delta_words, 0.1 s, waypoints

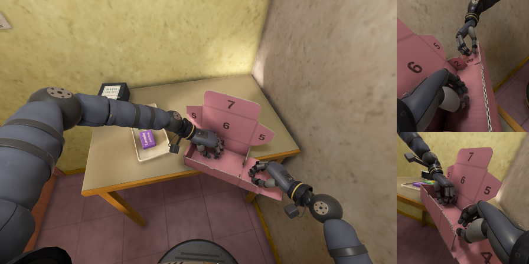R 196 601 266, -50 82 26, -19 -40 90, 8, tips 15 35 124, 21 58 125, 4 58 125, -12 60 122, -27 62 110. L 53 624 362, 23 97 -10, -97 23 6, 11, tips 15 -35 123, 21 -61 125, 4 -60 125, -13 -62 122, -28 -63 109. Base. Head 3 52. Camera 1443, 0 79 61, 100 0 0

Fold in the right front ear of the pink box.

R right 36 up 7 near 51 tipaway 2 cw 1 tipright 1 open 1t500500500i500501500m500500500r500499500l499501500 L left 5 down 13 tipaway 0 open 26t496527504i500500500r500501500l500500500 B500500500 E498500
